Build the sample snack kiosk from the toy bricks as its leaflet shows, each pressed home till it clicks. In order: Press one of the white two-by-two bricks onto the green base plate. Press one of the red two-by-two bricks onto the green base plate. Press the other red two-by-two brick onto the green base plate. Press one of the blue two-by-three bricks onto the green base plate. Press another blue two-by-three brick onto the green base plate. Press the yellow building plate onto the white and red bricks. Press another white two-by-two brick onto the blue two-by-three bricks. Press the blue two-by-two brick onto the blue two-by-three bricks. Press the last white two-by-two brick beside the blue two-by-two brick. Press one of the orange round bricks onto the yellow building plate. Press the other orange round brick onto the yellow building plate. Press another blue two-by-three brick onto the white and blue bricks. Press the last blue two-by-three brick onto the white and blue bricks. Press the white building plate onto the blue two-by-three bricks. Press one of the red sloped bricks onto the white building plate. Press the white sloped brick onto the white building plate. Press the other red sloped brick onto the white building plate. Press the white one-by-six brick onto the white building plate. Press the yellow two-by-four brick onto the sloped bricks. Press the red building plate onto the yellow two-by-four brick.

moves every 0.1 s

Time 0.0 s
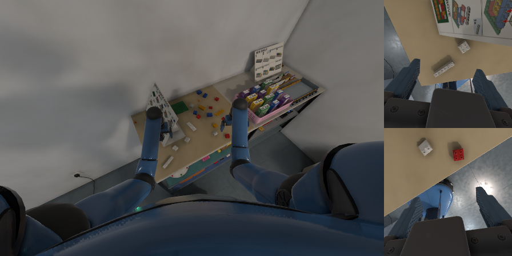C557 R561679363500600500599500511094e554644287 L453679349500600500599500511094e447645273

hold
R497499505501497500500 L494498498502502500500
R491497513502493500500 L485496496504505500500
R483494525503487501500 L472494493509509500500
R475491537505480502500 L458492491514514500500
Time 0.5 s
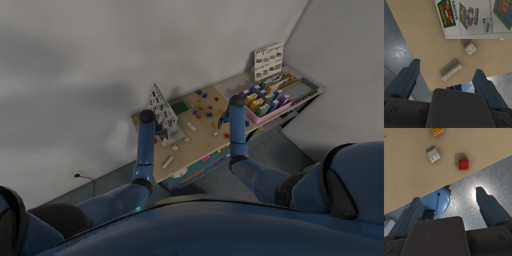C557 R556678371499600503597500526094e553642291 L444677346501599510600499500094e444647268

R468488547507475502500 L448490488517517500500
R465487551507472503500 L444488487518518499500
R465488553507471504500 L443488486518519497500
R466488553507471505500 L443488487518519496500
R467488550506472506500 L445488488518518495500
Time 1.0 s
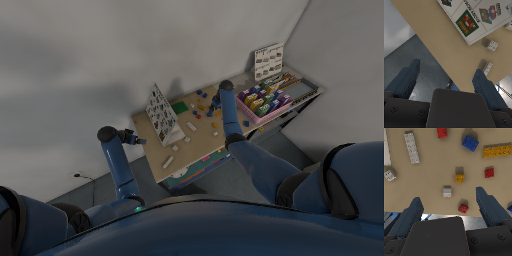C557 R537672399487598512570501571094e549628311 L414671340516590541594499466094e438651251

R470489547505475506500 L448489488517518494500
R475491539505479505500 L449490489515517493500
R482493529504485503500 L450490489514517492500
R489495517502491502500 L456490489512515493500
R495497507 L468492491508510495500
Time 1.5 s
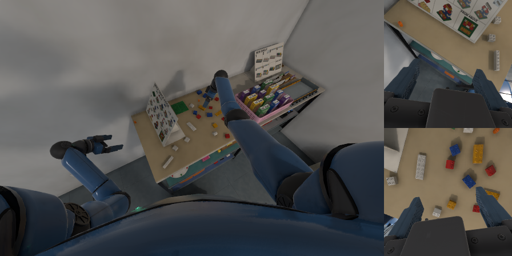C557 R527668415478597511546500589094e546606328 L390666334540574554580500440094e424648254

L481495494505506497500
hold
hold
hold
L500500501
